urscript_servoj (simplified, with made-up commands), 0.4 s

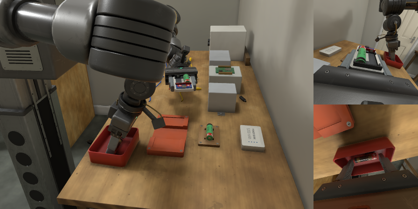R joints 90 29 -114 132 -66 8 14, 278 -192 879, -40 3 -91, -7 -100 0, 74. L joints 59 43 -107 112 20 14 -126, 440 23 953, 17 -98 0, -98 -17 0, 58. Torso joints 747. Base. Camera 511 -753 1308, -18 86 -47, 98 18 -4
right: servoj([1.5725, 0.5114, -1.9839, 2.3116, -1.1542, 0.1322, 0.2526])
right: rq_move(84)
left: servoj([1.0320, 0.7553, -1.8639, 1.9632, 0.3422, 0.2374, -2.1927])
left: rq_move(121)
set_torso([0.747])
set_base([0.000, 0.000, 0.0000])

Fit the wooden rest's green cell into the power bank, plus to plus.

right: servoj([1.6163, 0.5190, -1.9581, 2.3481, -1.1607, 0.1771, 0.2891])
left: servoj([1.0320, 0.7560, -1.8641, 1.9646, 0.3426, 0.2371, -2.1939])
left: rq_move(144)
set_base([0.000, 0.000, -0.0001])
